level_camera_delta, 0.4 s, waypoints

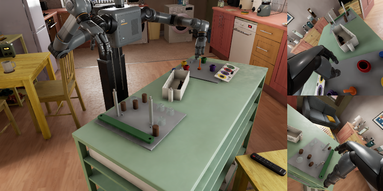R -223 285 967, 0 100 0, 77 0 -63, 96, tips 17 -13 122, 29 106 123, 6 107 125, -18 107 121. L 364 512 1437, 1 100 0, 27 0 96, 9, tips 16 -28 124, 25 -64 125, 6 -44 74, -13 -41 66. Base. Camera 1512, -3 49 87, 100 5 0

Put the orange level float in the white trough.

R500500500500500500500 L535511554501506501501t500500500i500500500m500500500r500500500 B500500500
